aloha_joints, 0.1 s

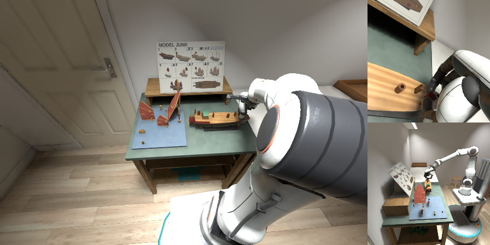R joints 31 -2 121 -2 26 -18, 536 -263 104, 0 -7 -100, 91 -41 3, 3, tips 25 48 154, 26 81 157, 9 64 89, -14 61 79, -31 58 73. Torso joints 382. Base. Head -8 47. Camera 20 144 648, 67 -9 -73, -14 -99 0
[0.547, -0.036, 2.112, -0.039, 0.452, -0.322, 0.02, 0.025, 0.048, 0.154, 0.026, 0.081, 0.157, 0.009, 0.064, 0.089, -0.014, 0.061, 0.079, -0.031, 0.058, 0.073, 0.382, 0.000, 0.000, 0.000, -0.140, 0.822]

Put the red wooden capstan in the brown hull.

[0.555, -0.038, 2.123, 0.004, 0.438, -0.354, 0.00, 0.025, 0.053, 0.152, 0.027, 0.076, 0.154, 0.009, 0.064, 0.089, -0.015, 0.060, 0.079, -0.030, 0.059, 0.073, 0.382, 0.000, 0.000, 0.000, -0.140, 0.821]
